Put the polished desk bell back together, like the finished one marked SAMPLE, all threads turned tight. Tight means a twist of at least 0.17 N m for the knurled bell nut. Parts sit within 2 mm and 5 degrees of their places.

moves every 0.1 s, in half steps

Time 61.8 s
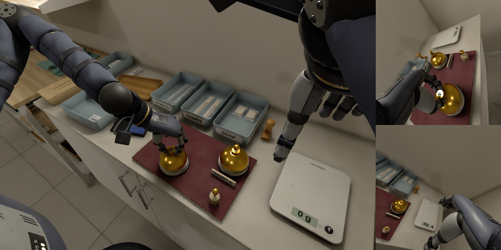C545 R538549298500600500571500571096t515488623i521606624m504606625r487607622l472604602e535541212 L482613339499600500400499494017t515469624i524438625m506437625r490458556l478458551e395536378

L502504500500566498500
L502504500498562498500e484552525
L502504498498564500500e491588533
L502504498498570500500e501610532
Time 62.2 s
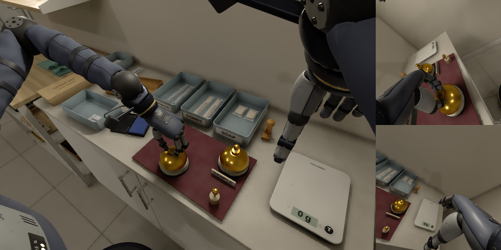C545 R538549298500600500571500571096t515488623i521606624m504606625r487607622l472604602e535541212 L483613339500600501409500541017t515470624i524438625m506437625r490458556l478458551e391546383

L502504498498572500500e514618523
L502504498500580500500e535612509
L502504500500594500500
L502504498498608502500
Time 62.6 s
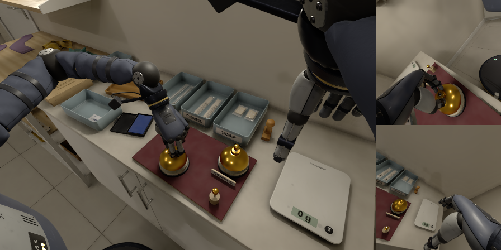C545 R538549298500600500571500571096t515488623i521606624m504606625r487607622l472604602e535541212 L483613339500600501448499586017t515470624i524438625m506437625r490458556l478458551e398568385

L502504498498614502500
L500504498500616500500e598510463
L500504498500616500500e595486452
L500504498500616502500
